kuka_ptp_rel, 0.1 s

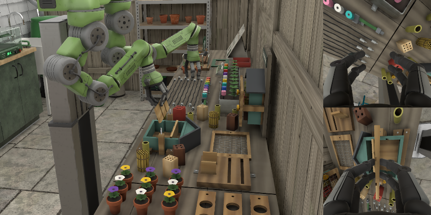R joints -59 -51 86 85 105 145 -7, 299 30 209, 30 -4 -95, -96 0 -30, 4, tips 19 -9 146, 18 11 146, -18 10 146, -18 -10 146. L joints 41 -15 90 37 121 146 -162, 401 479 211, 0 0 -100, 47 -88 0, 56, tips 18 36 147, 18 -36 146, -18 -36 146, -18 36 146. Torso joints 817. Base. Camera 609 -1493 771, -18 92 -35, 98 18 -3

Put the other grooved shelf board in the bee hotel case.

R: PTP_REL {A1 -1.76, A2 2.02, A3 -4.92, A4 1.44, A5 1.82, A6 -3.01, A7 3.87}
R: GRIP(0.0)
L: GRIP(55.6)
